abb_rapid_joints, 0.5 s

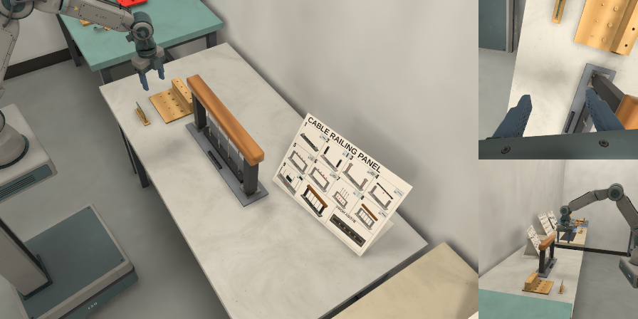R joints -6 34 -24 91 16 59 54, 599 -100 299, 1 0 -100, 97 23 1, 68. Torso joints 604. Base. Camera 144 -1171 1220, 39 50 -77, 78 -62 0
MoveAbsJ [-6.5,33.9,-24.5,90.6,15.7,58.6,54.2], vmax, fine, tool0;
g_MoveTo 67.9;
Set_torso [604.4];
Set_base [0.0,0.0,0.0];

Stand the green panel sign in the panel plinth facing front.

MoveAbsJ [-6.2,33.9,-24.5,90.5,15.7,58.7,53.9], vmax, fine, tool0;
Set_base [-40.9,-1.5,3.9];
